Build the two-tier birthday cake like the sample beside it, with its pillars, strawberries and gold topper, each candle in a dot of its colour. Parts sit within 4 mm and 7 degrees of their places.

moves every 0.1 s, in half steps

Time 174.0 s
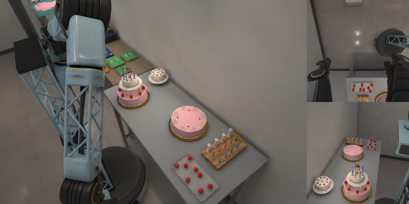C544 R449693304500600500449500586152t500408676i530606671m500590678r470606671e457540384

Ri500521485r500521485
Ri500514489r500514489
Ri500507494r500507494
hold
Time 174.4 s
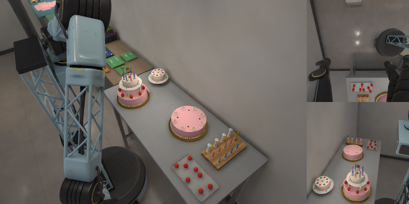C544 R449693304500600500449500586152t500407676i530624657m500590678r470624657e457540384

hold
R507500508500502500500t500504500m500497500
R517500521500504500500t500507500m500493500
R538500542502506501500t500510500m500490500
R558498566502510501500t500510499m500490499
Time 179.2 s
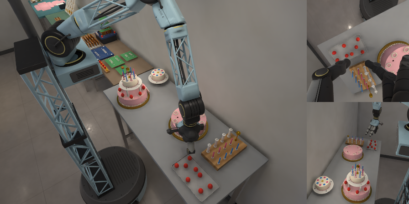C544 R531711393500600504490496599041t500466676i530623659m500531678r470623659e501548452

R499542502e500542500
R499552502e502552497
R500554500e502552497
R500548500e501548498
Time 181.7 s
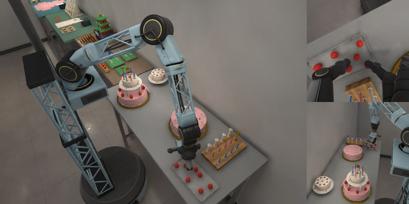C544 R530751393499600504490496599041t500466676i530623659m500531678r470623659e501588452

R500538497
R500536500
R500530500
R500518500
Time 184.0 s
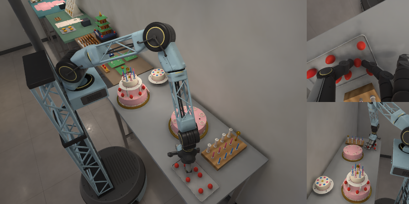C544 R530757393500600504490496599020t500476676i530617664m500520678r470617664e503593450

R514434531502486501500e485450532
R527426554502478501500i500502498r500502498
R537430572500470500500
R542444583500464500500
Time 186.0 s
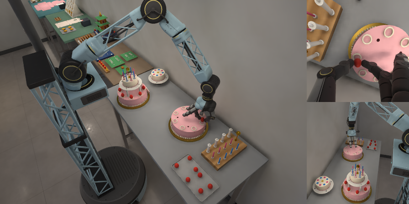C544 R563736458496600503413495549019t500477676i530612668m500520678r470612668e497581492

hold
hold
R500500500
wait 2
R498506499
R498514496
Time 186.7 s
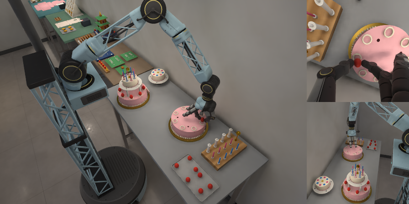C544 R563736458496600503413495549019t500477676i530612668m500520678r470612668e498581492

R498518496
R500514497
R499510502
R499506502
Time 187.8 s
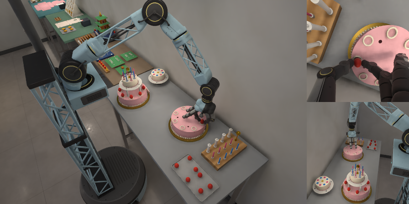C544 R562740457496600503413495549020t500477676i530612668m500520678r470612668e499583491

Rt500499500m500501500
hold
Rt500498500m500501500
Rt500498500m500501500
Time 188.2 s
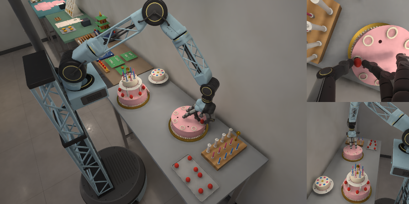C544 R562740457496600503413495549022t500476676i530612667m500521678r470612667e499583491

Rt500495500i500501500m500505500r500501500
Rt500492500i500506495m500509500r500506495
Ri500509493r500509493
Ri500505496r500505496
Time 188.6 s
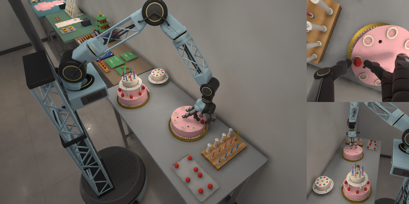C544 R562740457496600503413495549036t500469676i530615666m500529678r470615666e499583491

Ri500505496r500505496
Ri500506495m500501500r500506495
Ri500506495r500506495
hold
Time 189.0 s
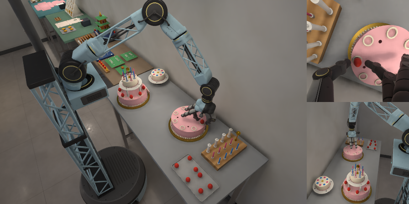C544 R562740457496600503413495549040t500467676i530621660m500530678r470621660e499583491

R500492500r500502498
R500476500
R500458490
R498448473500498500500r500503497
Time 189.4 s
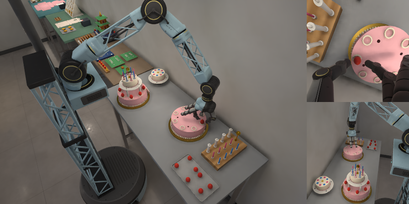C544 R562736457496600503413495549040t500467676i530624658m500531678r470622659e497580491

R497456442500496500500e492480484
R496474411500494500500e503496464
R498490389500494500500
R498500379500494500500
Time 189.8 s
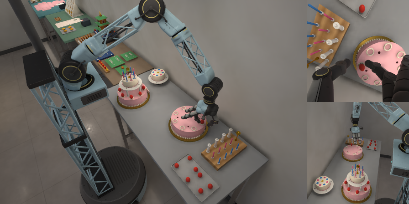C544 R562730441496600502411495546040t500467676i530624658m500531678r470622659e497578485

R496506378500492500500
R495510379500492500500
R495514379500494500500e512522420
R495516379498494499500e511526417
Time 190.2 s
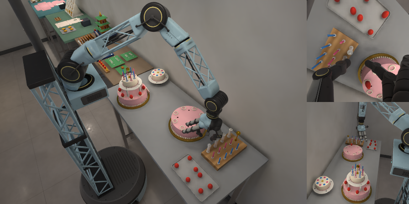C544 R561731417496600503409495541040t500467676i530624658m500531678r470622659e500582469

R494518381498494499500e510532422
R494520384498492499500e515546438
R497522384500494500500e514552440
R496526385500494500500
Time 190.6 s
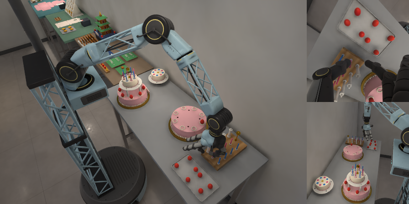C544 R560735393495600502407495537040t500467676i530624658m500531678r470622659e503591455

R496532382498494499500
R494536384498492499500
R496538398500494497500
R498540418500496497500
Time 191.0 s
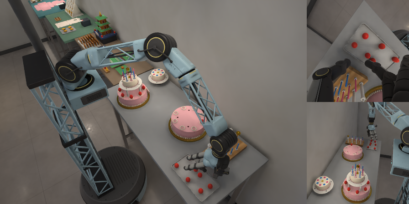C544 R559742371495600502406495532040t500467676i530624658m500531678r470622659e504603439

R498538445
R498530473498498499500
R501518493
R500508500
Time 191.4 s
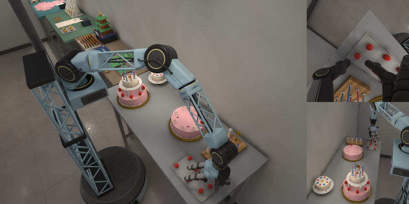C544 R559749363496600502405495531040t500467676i530624658m500531678r470622659e504610433

hold
hold
hold
hold
R497510500
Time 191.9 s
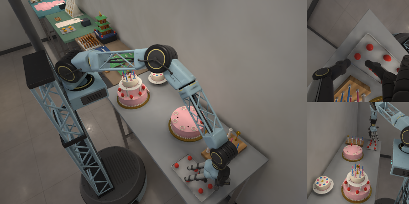C544 R559749363496600502405496531040t500467676i530624658m500531678r470622659e504610433

R496520499
R496532499e500518490
R498536499e501524488
R499536502e503528492
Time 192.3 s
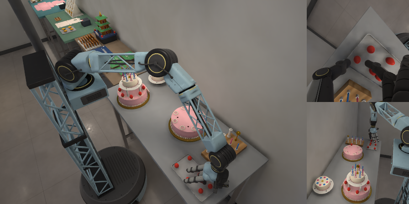C544 R559755363496600502405496531040t500467676i530624658m500531678r470622659e504613432

R499530502e502522494
R502518501
R500510500
R498506499
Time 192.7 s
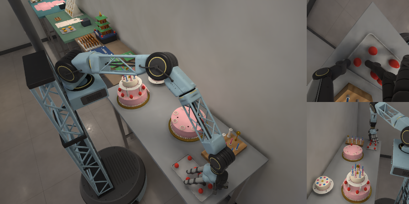C544 R559759363496600502405496531040t500467676i530624658m500531678r470622659e504617431

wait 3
Rt500499500
hold
hold
Rt500504500m500496500r500502498
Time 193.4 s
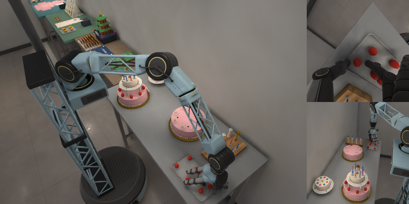C544 R559759363496600502405496531040t500467676i530624658m500531678r470622659e504617431

Rt500505500m500494500
Rt500505500
Rt500505500m500494500r500503497
Rt500505500m500494500
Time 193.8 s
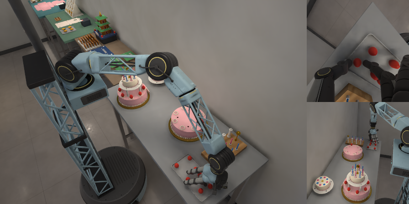C544 R559759363496600502405496531028t500473676i530624658m500524678r470621660e504617431

Rt500505500m500494500
Rt500505500m500494500
Rt500502500m500498500
Rt500502499i500499500m500495498r500503498
Ri500497502r500499500
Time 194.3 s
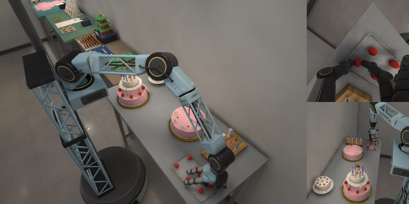C544 R559759363496600502405496531021t500476676i530623658m500520679r470621661e504617431

R500492503t500504499i500496503m500493498r500498502
R500476503i500499501m500495498r500494505
R499454517i500501499r500492506
R495434542500498500500r500496503
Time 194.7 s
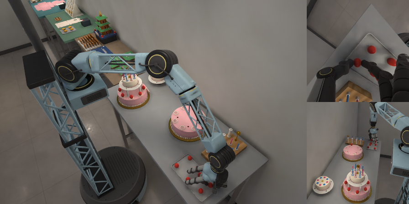C544 R558755364496600502405496531020t500476676i530616665m500519678r470616664e504613432

R495426572i500501499r500498502
R493430591499496502500r500497502e494412569
R492442601r500498501
R494450605502496501500r500500499
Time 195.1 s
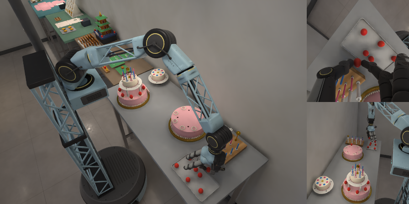C544 R557741380497600501404496529020t500476676i530613666m500519678r470612667e503596445

R493458609502496501500r500499500
R497460612502494501500
R499464611500494503500
R502468611e485456575
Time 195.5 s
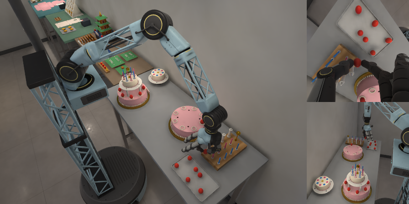C544 R556733402496600501403496526020t500476676i530613666m500519678r470611667e501584461

R503474614500496500500
R504476615500494500500
R507478615
R510480614500496503500
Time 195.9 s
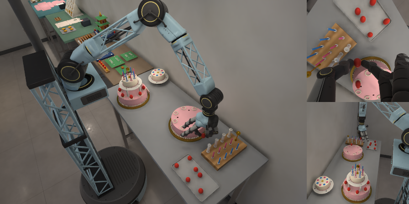C544 R557728425497600501403497523019t500476676i530613666m500519678r470611667e497577476

R513484614502496501500
R513488614502494501500e485486565
R514494615e486492563
R518498616500494500500e488500564
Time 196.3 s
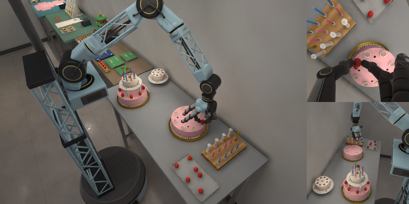C544 R560726448496600501402496520019t500476676i530613666m500519678r470611667e494574490

R520508614e489508565
R521516613500494500500
R519528596
R516542571
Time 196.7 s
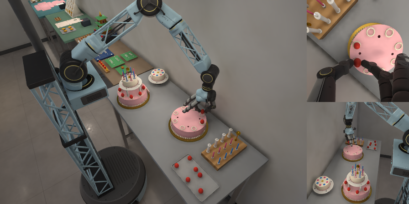C544 R563728468496600500401496517019t500476676i530613666m500519678r470611667e493577503

R509544540
R505534517503498500500
R500518503
R500508500
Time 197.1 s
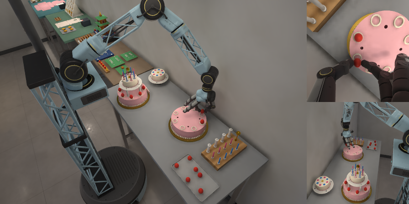C544 R565736475496600501401495516019t500476676i530613666m500519678r470611667e495583506

hold
R500500500
hold
hold
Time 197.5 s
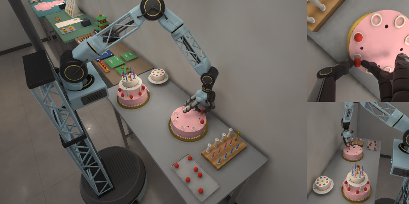C544 R565736475496600501401496515019t500476676i530613666m500519678r470611667e495583505

hold
hold
R500506497
R499514494
R500518497
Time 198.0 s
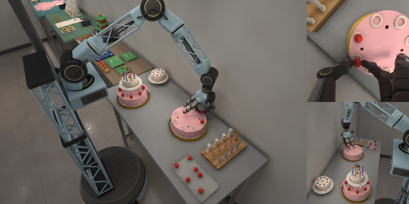C544 R565737475496600501401496515019t500476676i530613666m500519678r470611667e496584505

R500516500
R500510500
R498506499
hold
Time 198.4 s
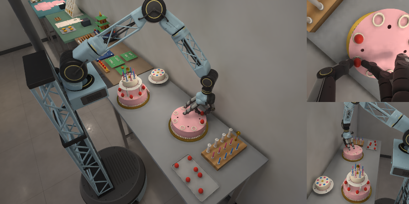C544 R565740475496600501401496515019t500476676i530613666m500519678r470611667e497585505

hold
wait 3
Rt500502499i500502499m500498499
Rt500501500i500501500m500499500
Rt500499500m500501500
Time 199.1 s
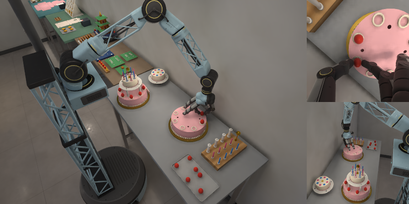C544 R565740474496600501401496515020t500476676i530614666m500520678r470611667e497585505

hold
Rt500498500m500501500
Rt500498500m500501500
Rt500495500m500505500r500501499
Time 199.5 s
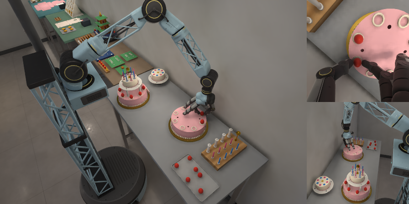C544 R565740474496600501401496515024t500474676i530613667m500521678r470611667e497585505

Rt500492500i500506495m500509500r500507495
Ri500507495m500509500r500510493
Ri500505496r500509494
Ri500505495r500507495
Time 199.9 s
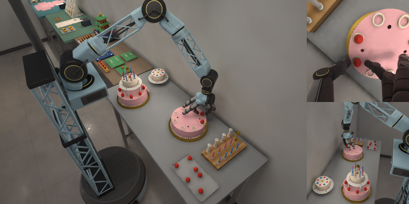C544 R565740474496600501401496515040t500467676i530618663m500530678r470621660e497585505

Ri500507494
Rr500502498
hold
R500490500r500502498
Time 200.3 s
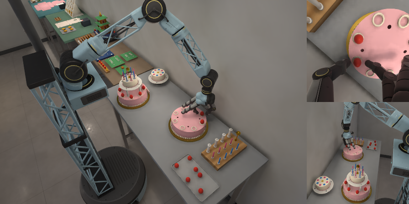C544 R565740474496600501401496515041t500466676i530625657m500531678r470623659e497585505

R500474500r500503497
R497458490e486468492
R491452473
R483458444
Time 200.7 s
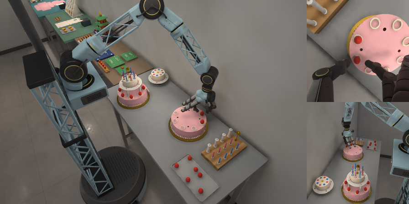C544 R564733472496600501401496515041t500466676i530625657m500531678r470622659e494580503

R474472413500498500500
R467488393
R466498384500498500500
R467502383499498502500e509490423
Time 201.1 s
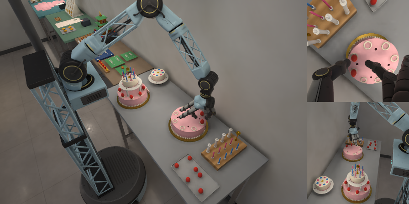C544 R559729453496600501401496514041t500466676i530625657m500531678r470622659e494575492

R470504383499496502500e510496422
R473506382
R476510382500498500500
R477512383500498500500
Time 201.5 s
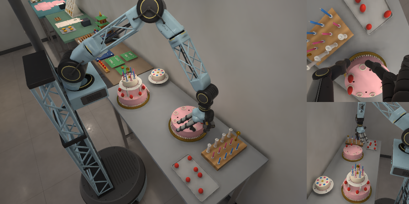C544 R553731429496600501401496512041t500466676i530625657m500531678r470622659e496575477

R480512383
R481514381500498500500
R483516382498498499500e506522418
R484518381498498499500e509530431
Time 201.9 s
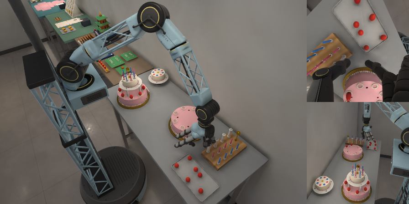C544 R549734406496600501401496511041t500466676i530625657m500531678r470622659e498579461

R486518382e513542441
R489522385500498500500
R492524384
R491526381498498499500
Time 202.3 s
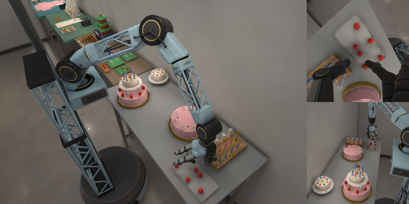C544 R547737385495600501401495509041t500466676i530625657m500531678r470622659e500588447

R493530383498496499500
R496534398
R498536415
R499534443e499542453
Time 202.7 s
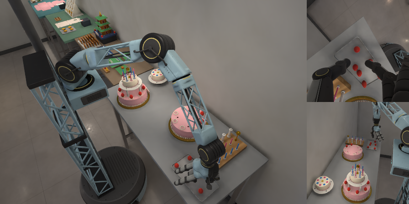C544 R546745361495600501400495507041t500466676i530625657m500531678r470622659e500599433

R499528472e499528472
R501518493e499510489
hold
hold
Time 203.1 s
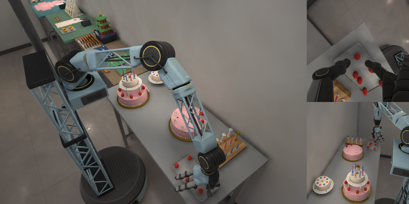C544 R546749357496600501400496507041t500466676i530625657m500531678r470622659e500603429

R500498500
hold
R500500500
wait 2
R500510500
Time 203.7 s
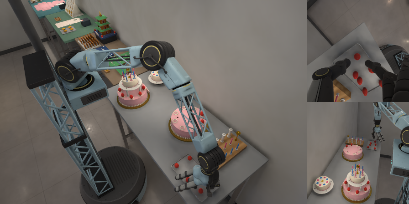C544 R546749357496600501400496508041t500466676i530625657m500531678r470622659e500603429

R500520500
R498532499
R498538499
R500536500
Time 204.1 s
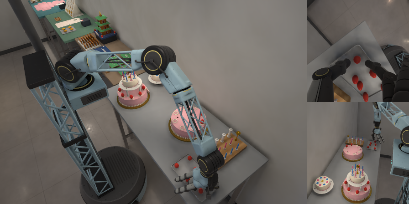C544 R546756357496600501400496508041t500466676i530625657m500531678r470622659e501608428

R500528500
R500518500
R500512500
hold
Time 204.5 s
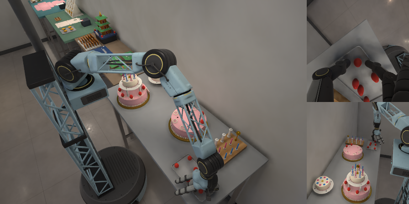C544 R546759357496600501400496507041t500466676i530625657m500531678r470622659e502611427

hold
hold
hold
R499500502
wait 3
Rt500504500m500496500r500502498
Rt500506500m500494500
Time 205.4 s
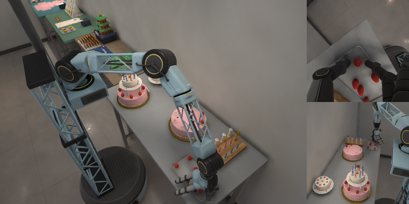C544 R546759357496600501400496508040t500467676i530625657m500530678r470622659e502611427

Rm500494500
Rt500506500m500494500r500503497
Rt500506500m500494500
Rt500506500m500494500
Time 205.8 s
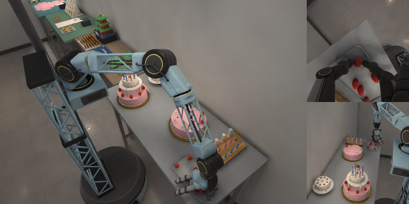C544 R546759357496600501400496508024t500475676i530625657m500522679r470621661e502611427

Rt500506500m500494500
Rt500501499m500498499
Rt500503499i500498502m500494498r500502498
Ri500496504r500499500
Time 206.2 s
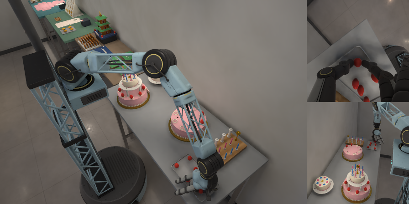C544 R546759357496600501400496508020t500476676i530624658m500520678r470620662e502611427

R499492502t500504499i500495505m500494498r500499501
R499476504i500495504r500499500
R500456526
R502444560i500498501r500499500
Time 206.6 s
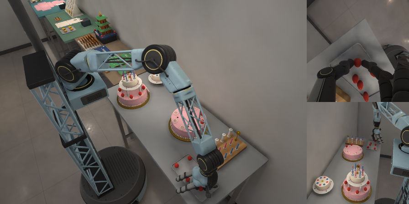C544 R546754360496600501400496508019t500477676i530615665m500520678r470617663e501607429

R503444594i500501499r500494504e500426568
R503448609e499428576
R501454612e498434580
R503460614e498442584
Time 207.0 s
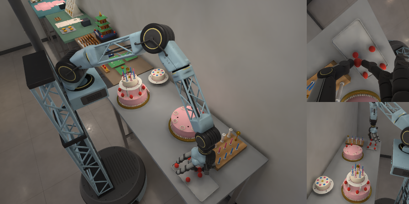C544 R546743381496600500400496508019t500477676i530613667m500520678r470611667e501592444

R503464616e496450583
R503466619e492452582
R503468616e489454583
R502472618e489460583
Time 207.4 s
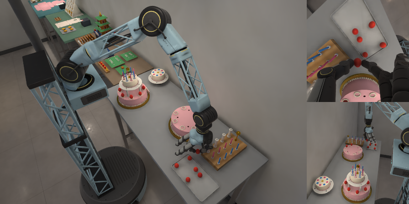C544 R547737405496600500400496508019t500477676i530613667m500520678r470611667e499582460

R502476618e487464581
R503478619e484468582
R503482619e483474580
R502486621e483478580
